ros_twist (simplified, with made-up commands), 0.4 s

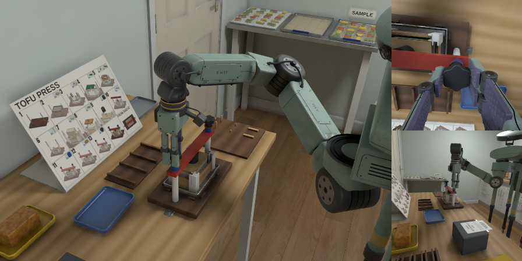R 657 56 181, 0 0 -100, -9 100 0, 35. Base. Camera 235 795 802, 37 -76 -54, -89 -45 1

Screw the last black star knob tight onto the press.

twist: {linear: {x: 0.000, y: 0.000, z: 0.000}, angular: {x: 0.00, y: 0.00, z: -1.95}}
gripper: {position: 0.024}
cmd_vel: {linear: {x: 0.000, y: 0.000}, angular: {z: 0.000}}
